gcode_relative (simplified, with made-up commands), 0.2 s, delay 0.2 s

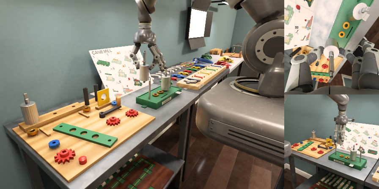R 585 -167 199, 0 1 -100, -92 -39 0, 43, tips 0 -35 176, 30 99 175, 0 31 178, -30 100 175. Base. Camera 26 496 384, 61 -70 -37, -75 -66 0

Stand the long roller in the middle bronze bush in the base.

G91 G1 X-14.9 Y-30.7 Z-18.7 A0.0 B0.0 C0.0 S28.1
